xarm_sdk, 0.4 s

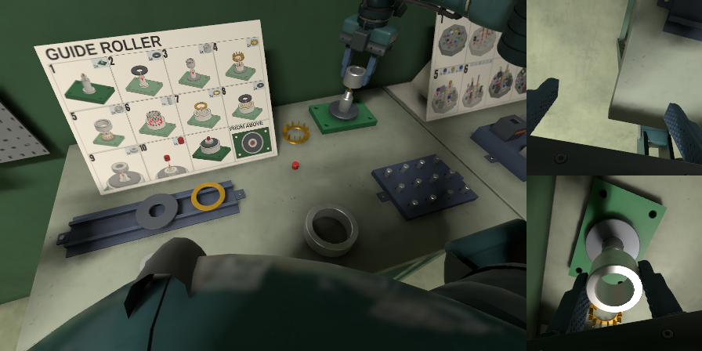R 593 -418 135, 0 0 -100, -87 -50 0, 49. L 300 352 146, 0 0 -100, 0 -100 0, 110. Base. Head -17 52. Camera 102 -23 465, 59 -18 -78, -29 -96 0
right.set_servo_cartesian([592.5, -417.6, 134.8, -180.0, 0.1, -60.0])
right.set_gripper_position(381)
left.set_servo_cartesian([299.8, 352.3, 145.5, 180.0, 0.1, 0.0])
left.set_gripper_position(850)
base.move(0.0, 0.0, 0.0)
head.move(-17.1, 51.6)

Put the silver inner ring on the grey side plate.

right.set_servo_cartesian([594.5, -417.0, 112.0, -180.0, -0.2, -60.0])
right.set_gripper_position(320)
left.set_servo_cartesian([299.4, 352.6, 145.5, 179.9, 0.0, 0.0])
base.move(-0.1, 0.1, 0.0)
